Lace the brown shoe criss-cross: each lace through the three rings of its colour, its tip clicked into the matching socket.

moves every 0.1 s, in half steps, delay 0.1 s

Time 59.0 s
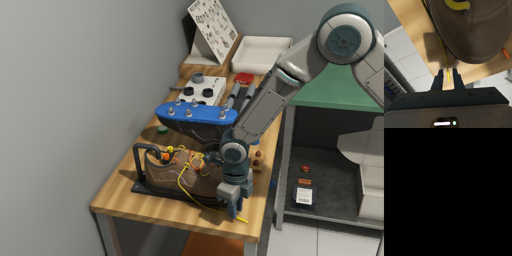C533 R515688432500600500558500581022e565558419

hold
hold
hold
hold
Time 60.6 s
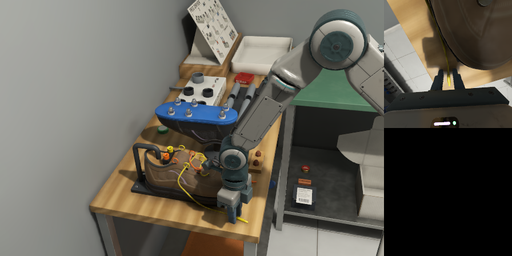C533 R515693432500600500555500583013e562561420

hold
hold
R500498500500498500500
R496482501500486503500
R490460504503474506500
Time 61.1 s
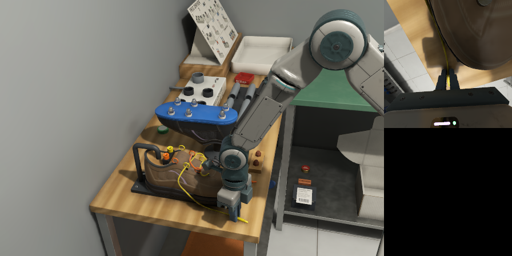C533 R514692432500600500554500584007e563560420

R481438507506460506500
R476426506507450507500
R469426508505448509500
R464432509505448509500
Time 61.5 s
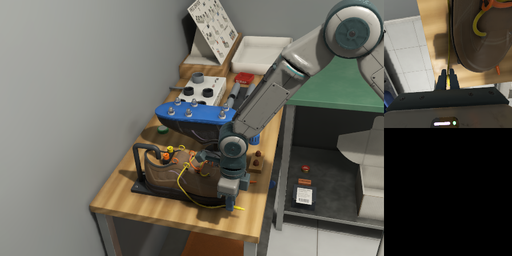C533 R510679433494600503525498597007e572553420

R460442510507446507500
R456450509507444507500
R453452509505446509500
R453454509505446509500
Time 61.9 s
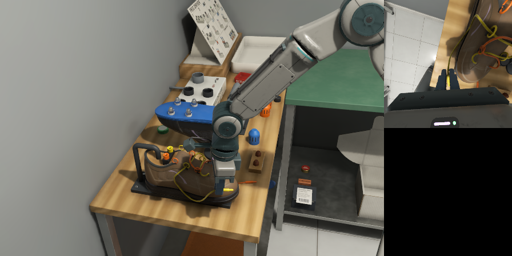C533 R500665436485599504479493598007e576552423

R453454509505446509500e513506531
R452454510505446509500
R453456512507446510500
R453460512507444510500
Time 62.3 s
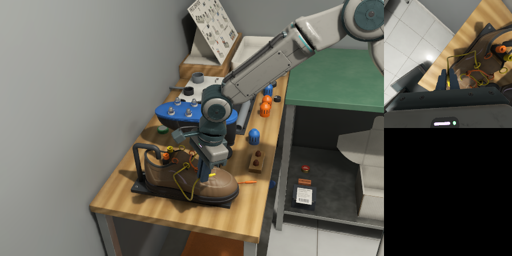C533 R491656437479598501447487584007e578553430

R461468517505444509500
R468478525505446509500
R478488532505446509500
R488496536505446509500
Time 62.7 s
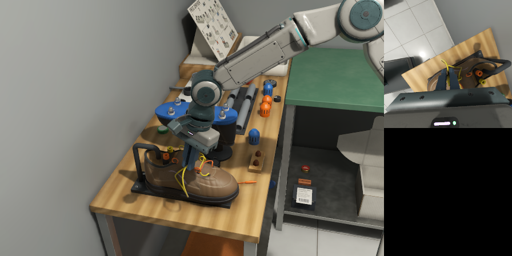C533 R482649443472596495416478550007e579558438

R493506542507444510500
R497512547507446510500
R499516545505450509500
R499518542504454507500
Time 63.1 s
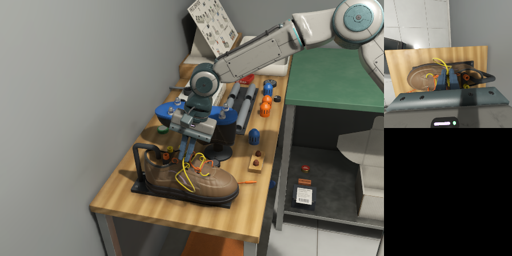C533 R481651451469595489406471517007e582566450

R496522542504464504500
R496522540504478504500
R498514524503488503500
hold
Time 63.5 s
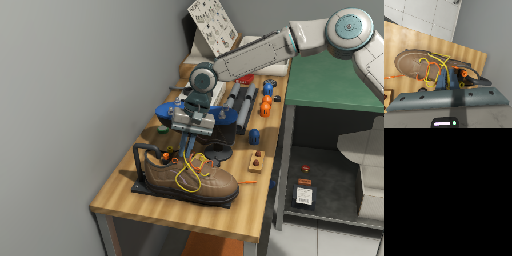C533 R481655460469594484406468493007e582574457

R500500500
hold
R500500500500502500500
R497504506500506500500
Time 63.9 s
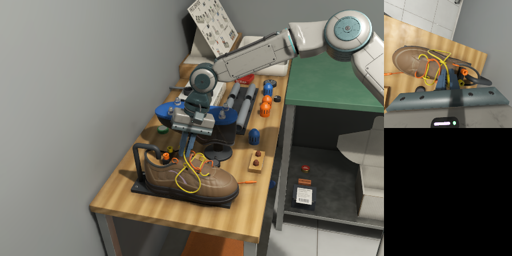C533 R481656460469594484406468493007e582574456

R491508511501512501500
R491508517504520502500
R495504518504524502500
R497502520504524502500
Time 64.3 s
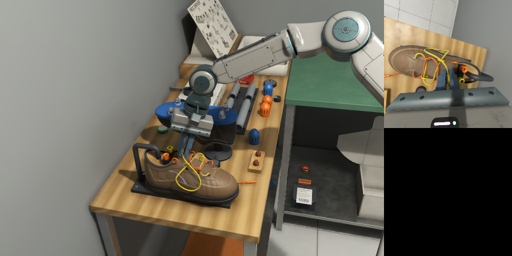C533 R479657463467594489406467503007e581573455

R495502521506524500500
R494504520506522500500
R495504515504518502500
R498504513501512501500
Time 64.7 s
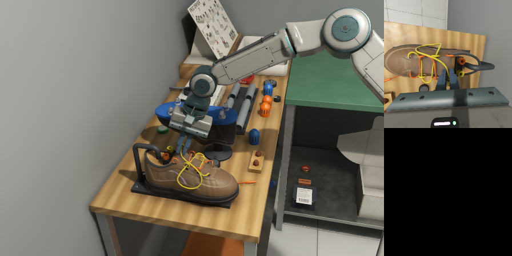C533 R478658467465594498408466518007e579571452

R500502506500504500511
R500500500
hold
hold
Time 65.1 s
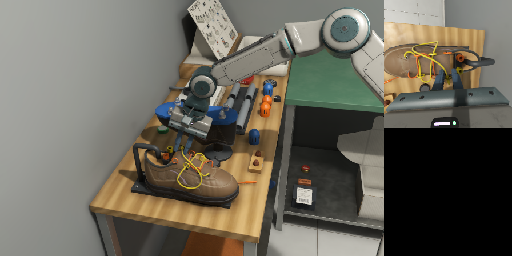C533 R478658468465594500408466521018e579570451

R501498499
R507482499
R514464500
R518462510491502503500
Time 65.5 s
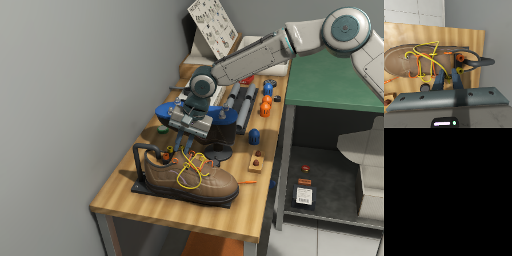C533 R479655468465594500408466521018e581568451

R515476524484504504500
R508502534484504504500
R499520525487502504500
R497518514
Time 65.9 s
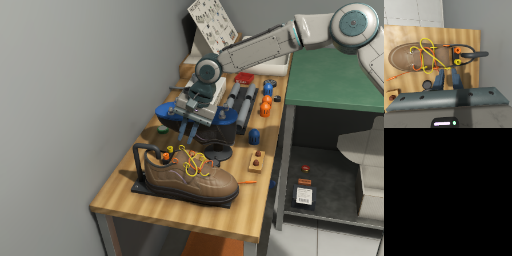C533 R482653473463592492410466526018e584572457

hold
R500500500500502500500
hold
hold
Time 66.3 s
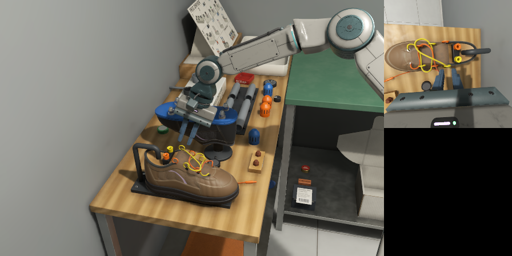C533 R481654474462592490410466528018e584573457

R507496504496522493508
R514490509492546486500
R517488512492556483500
R517490515492556483500
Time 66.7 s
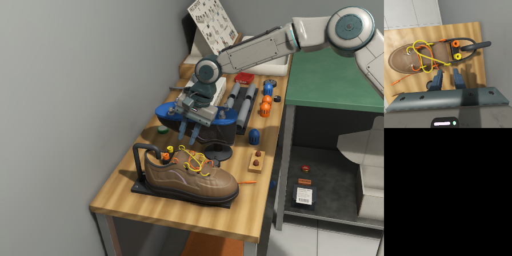C533 R483653475467594494417473548026e582569453

R514492514492556483500
R514494512493556481500
R510496510493556481500
R505498509493556484500e472512485
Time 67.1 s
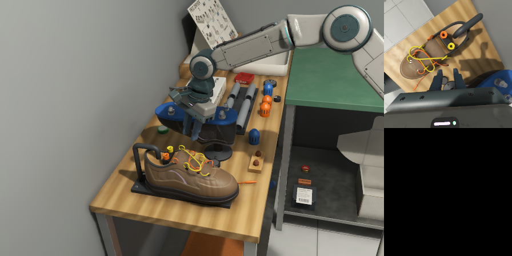C533 R486651478479598500441487580026e576568447

R504500510493556487500
R504500510493558487500
R501500507495558486500
R500502506495556486500
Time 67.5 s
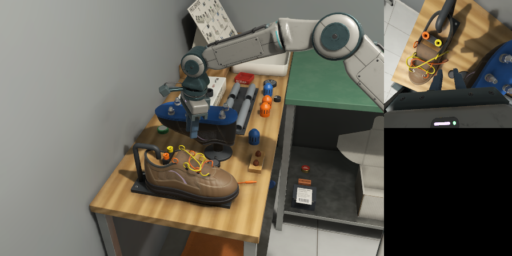C533 R487651480489599502480496598026e570571444

R500504506496556487500
R500502506496554487500
R498502504496534493500
hold
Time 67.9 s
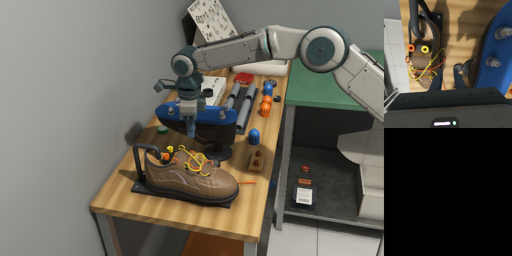C533 R486652481500600500520500598026e564577442

hold
hold
R494500500500524497503
R490500501500548497500
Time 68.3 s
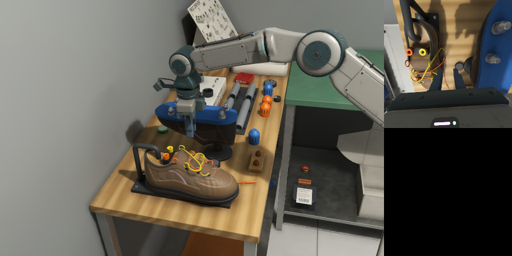C533 R487652482500600500523500597026e563578442

R486502500497554497500
R489504500497554497500
R489504500497556497500
R489504500497556497500
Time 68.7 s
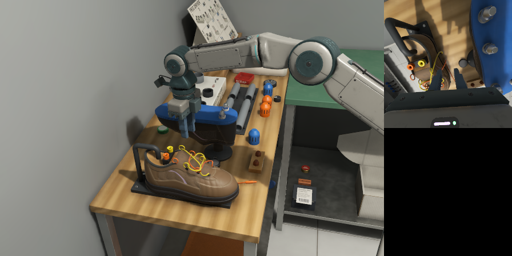C533 R484653482502600497560501580029e558583441

R490504501497556497500
R490506501497556497500
R489506500497554497500
R486510500499554499500
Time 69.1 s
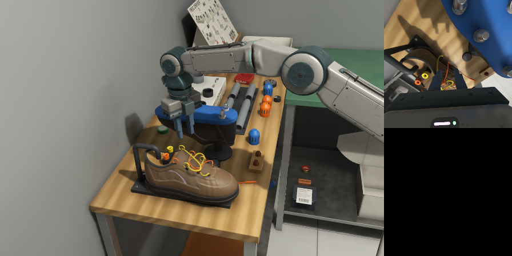C533 R481654482503600493590500544029e555588441

R484516501497556500500
R484520501494556500500
R486522502494554500500
R487524501494554500500
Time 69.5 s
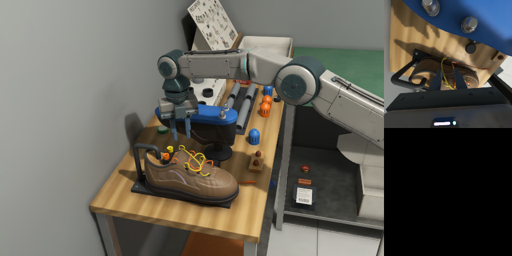C533 R478657482500599490600500508029e552595442

R489524500496552501500
R492528500496546501500
R493542498497528500500
R496560498500510500500
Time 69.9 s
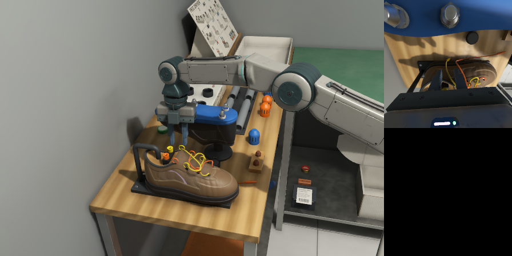C533 R476663482496599487596500472029e552598442

R496574496
R499574496
R500558497
R500540497
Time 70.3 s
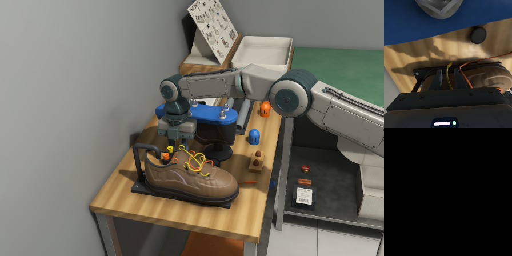C533 R476679481496599487596500471029e550603443

R502528496
R502526493
R500524494
R502522496
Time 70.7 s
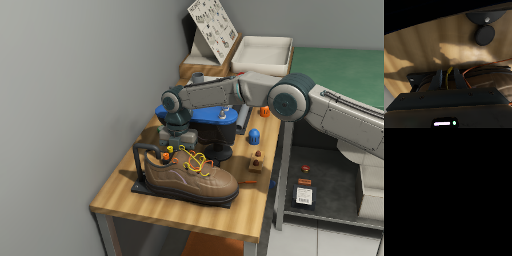C533 R476686480496599487596500471029e550604443

R501514499
R501504499500500500471
hold
R500498500
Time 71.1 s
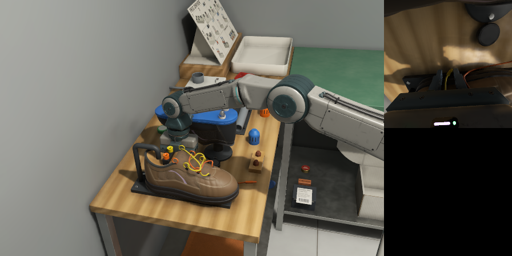C533 R476687480496599487596500471008e550604443

hold
hold
hold
hold
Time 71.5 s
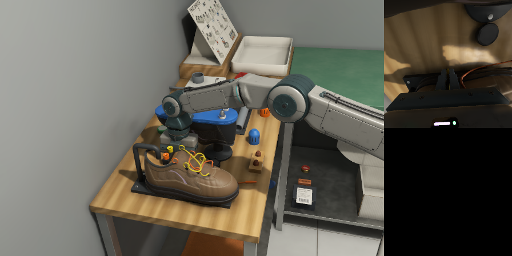C533 R476687480496599487596500471007e550604443

hold
hold
hold
hold
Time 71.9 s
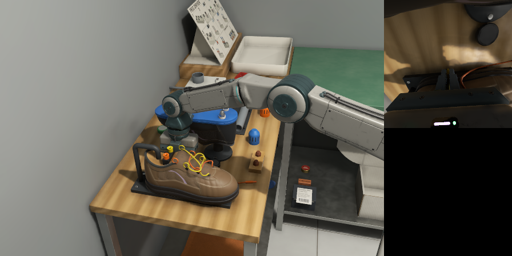C533 R476687480496599487596500471007e550604443

hold
hold
hold
hold
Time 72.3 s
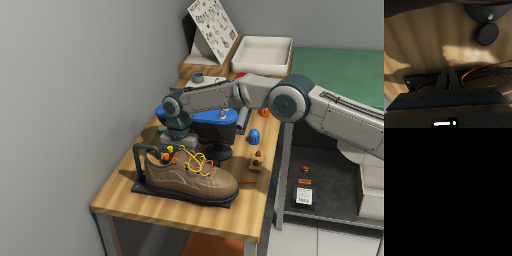C533 R476687480496599487596500471007e550604443

hold
hold
hold
R501484504
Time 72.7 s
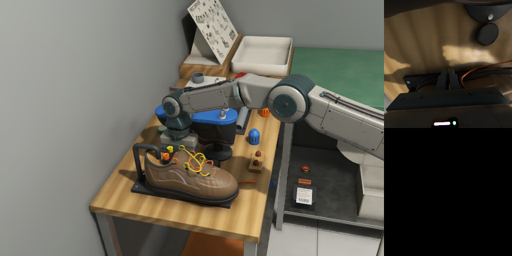C533 R476687480496599487596500471007e550604443

R501462507
R501434507
R504418504
R504404502
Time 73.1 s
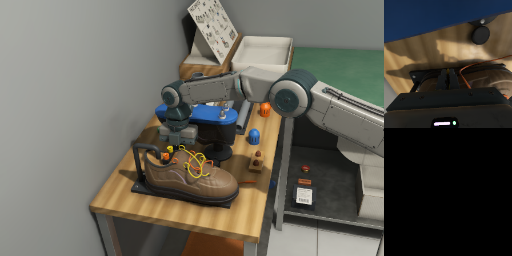C533 R476674481496599487596500471007e551599442

R507398499500496500500
R511408497500476500500
R514422498500454500500
R517430498501444501500
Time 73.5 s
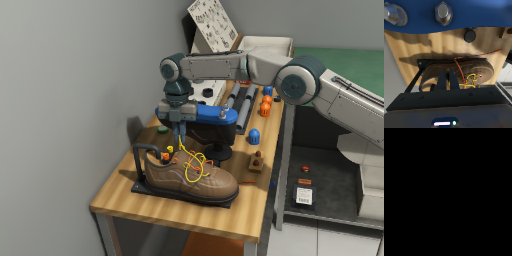C533 R478655481498599487599501488007e554591441

R518430496501442501500
R521428493501442501500
R520430495501440501500
R520430495501440501500
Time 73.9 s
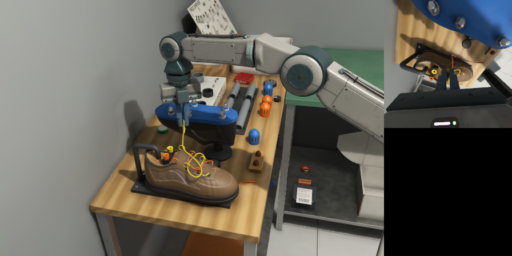C533 R483637480502599489593503538007e556584440

R520430498501442501500
R518432496501442501500
R518436496503442500500
R510452493503442500500
